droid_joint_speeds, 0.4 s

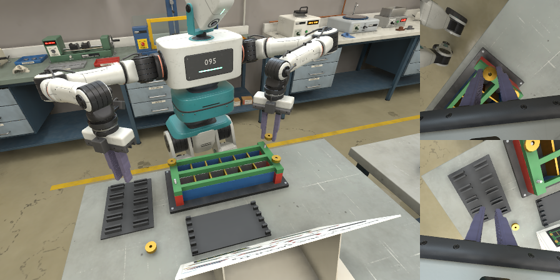R joints 107 77 -96 106 -84 98 -108, 408 -410 982, 1 0 -100, 68 73 0, 23. L joints 105 35 -100 112 101 -85 24, 400 121 950, 0 1 -100, 78 62 0, 30. Torso joints 345. Base. Camera 976 -356 1464, -75 31 -59, 41 91 -4

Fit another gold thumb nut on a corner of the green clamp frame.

[0.00, 0.00, 0.00, 0.00, 0.00, 0.00, 0.00, 0.82, -0.01, -0.10, -0.03, -0.06, -0.01, 0.06, 0.63, 0.84, 0.001, 0.000, 0.000, 0.000]
